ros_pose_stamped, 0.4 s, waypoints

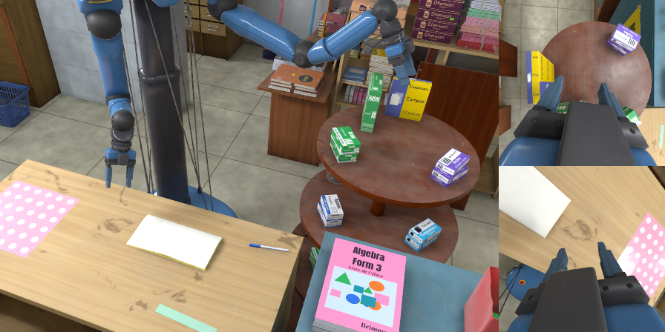R 374 -308 150, 35 -29 -89, -2 -95 31, 60. L 671 611 526, 43 31 -85, 59 -81 0, 69. Camera 1607 -417 1225, -68 34 -65, 43 90 3
right_pose: {position: {x: 0.3736, y: -0.3076, z: 0.1502}, orientation: {x: 0.972, y: 0.019, z: 0.176, w: 0.155}}
right_gripper: {position: 0.0597}
left_pose: {position: {x: 0.6708, y: 0.6111, z: 0.5262}, orientation: {x: -0.914, y: -0.298, z: -0.262, w: 0.086}}
left_gripper: {position: 0.0687}

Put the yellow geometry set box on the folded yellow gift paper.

right_pose: {position: {x: 0.3736, y: -0.3075, z: 0.1503}, orientation: {x: 0.972, y: 0.019, z: 0.176, w: 0.155}}
left_pose: {position: {x: 0.5993, y: 0.7030, z: 0.4989}, orientation: {x: -0.887, y: -0.382, z: -0.239, w: 0.104}}
